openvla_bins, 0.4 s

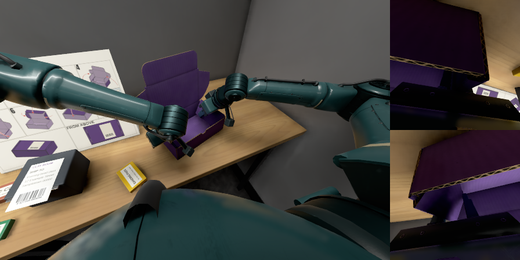R 42 -77 557, -35 20 91, -80 45 -41, 36. L -120 28 484, -35 22 91, -79 46 -41, 16. Base. Head -16 48. Camera 398, 0 -68 -74

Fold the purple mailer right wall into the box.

136 123 131 129 129 128 40 128 128 128 128 128 128 36 128 128 128 128 128
